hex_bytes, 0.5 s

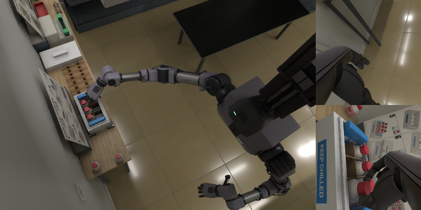R -316 1378 586, -52 85 7, -31 -10 -95, 14, tips 15 26 124, 22 65 125, 5 45 63, -12 43 55, -28 40 51. L 428 1497 56, 32 94 -10, 92 -33 -20, 96, tips 15 12 123, 26 -105 124, 5 -106 125, -16 -106 122, -40 -102 103. Base. Camera 2369, 7 93 37, 100 -7 0

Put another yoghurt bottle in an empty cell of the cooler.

8427F086C800800800FFF8017F37FB80080E801800800800800800800800800800800800800800800800000800800800800800800800800800800800800800800800800800800
